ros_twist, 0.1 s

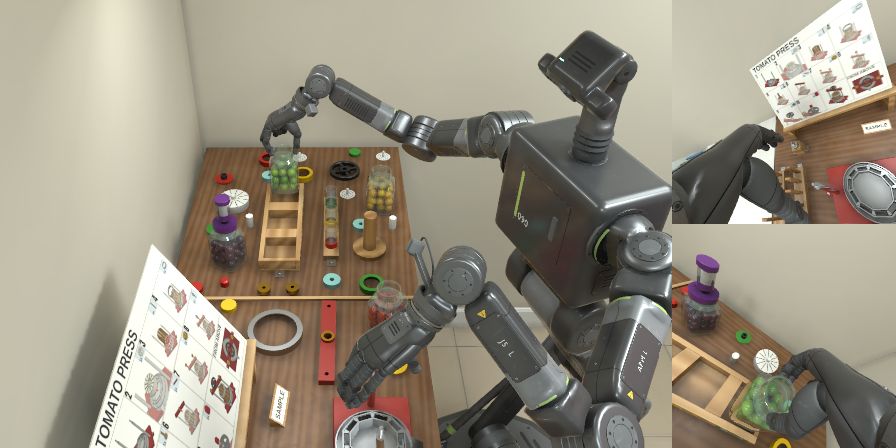R 383 -685 181, 0 1 -100, 93 -36 0, 45, tips 15 14 125, 24 74 126, 6 73 125, -10 42 56, -22 42 51. L 494 223 345, 0 0 -100, -100 0 0, 96, tips 15 12 123, 21 -106 124, 4 -106 125, -13 -107 122, -28 -104 102. Base. Camera 793 828 1191, -27 -73 -63, -94 35 0

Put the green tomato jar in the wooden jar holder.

right_twist: {linear: {x: 0.001, y: 0.001, z: -0.021}, angular: {x: 0.00, y: 0.00, z: 0.00}}
right_gripper: {position: 0.030}
right_thumb: {thumb_x: 0.000, thumb_y: 0.000, thumb_z: 0.000}
right_index: {index_x: 0.000, index_y: 0.000, index_z: 0.000}
right_middle: {middle_x: 0.000, middle_y: 0.000, middle_z: 0.000}
right_ring: {ring_x: 0.000, ring_y: 0.000, ring_z: 0.000}
right_little: {little_x: 0.000, little_y: 0.000, little_z: 0.000}
left_twist: {linear: {x: 0.000, y: 0.000, z: 0.000}, angular: {x: 0.00, y: 0.00, z: 0.00}}
left_gripper: {position: 0.096}
left_thumb: {thumb_x: 0.000, thumb_y: 0.000, thumb_z: 0.000}
left_index: {index_x: 0.000, index_y: 0.000, index_z: 0.000}
left_middle: {middle_x: 0.000, middle_y: 0.000, middle_z: 0.000}
left_ring: {ring_x: 0.000, ring_y: 0.000, ring_z: 0.000}
left_little: {little_x: 0.000, little_y: 0.000, little_z: 0.000}
cmd_vel: {linear: {x: 0.000, y: 0.000}, angular: {z: 0.00}}
